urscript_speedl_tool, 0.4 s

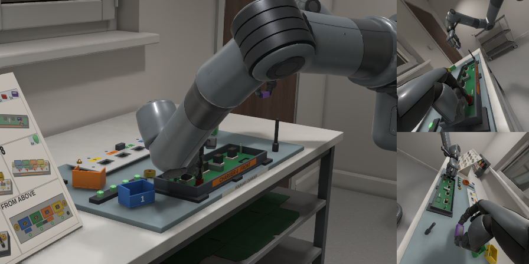R 174 320 1639, -1 100 -1, -81 -1 -59, 13, tips 16 26 123, 25 66 124, 6 45 63, -14 43 56. L 9 425 1269, 15 93 33, -21 35 -91, 0, tips 24 -44 81, 24 -48 124, 6 -44 75, -13 -40 67. Base. Camera 476, 1 26 97, 100 -4 0

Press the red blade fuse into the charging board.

speedl(in_tool([0.000, 0.000, 0.000, 0.00, 0.00, 0.00]), a=5) # right
rq_move(255) # right
set_thumb([0.000, 0.000, 0.000]) # right
set_index([0.000, 0.000, 0.000]) # right
set_middle([0.000, 0.000, 0.000]) # right
set_ring([0.000, 0.000, 0.000]) # right
speedl(in_tool([-0.004, 0.009, 0.022, 0.00, 0.00, 0.00]), a=5) # left
rq_move(255) # left
set_thumb([0.000, 0.000, 0.000]) # left
set_index([0.000, 0.000, 0.000]) # left
set_middle([0.000, 0.000, 0.000]) # left
set_ring([0.000, 0.000, 0.000]) # left
set_base([0.000, 0.000, 0.000])
